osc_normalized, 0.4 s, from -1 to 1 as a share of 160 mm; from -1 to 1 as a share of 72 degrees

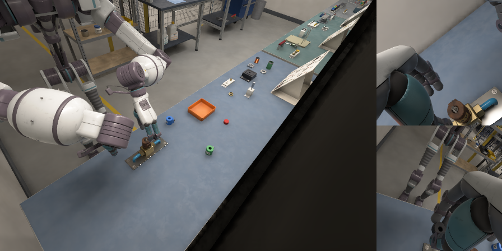R 753 -85 178, -1 0 -100, -98 18 1, 18, tips 21 39 153, 33 76 154, 9 78 155. L 751 76 156, 1 0 -100, -100 4 -1, 55, tips 21 -21 153, 30 -96 155, 6 -96 154. Camera 1213 -183 804, -43 50 -75, 68 73 9

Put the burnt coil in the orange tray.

[0.000, -0.001, 0.000, 0.000, 0.000, 0.000, 0.95, 0.000, 0.000, 0.000, 0.000, 0.000, 0.000, 0.000, 0.000, 0.000, -0.013, -0.076, -0.223, 0.000, 0.000, 0.000, 0.08, 0.000, 0.000, 0.000, 0.000, 0.000, 0.000, 0.000, 0.000, 0.000]
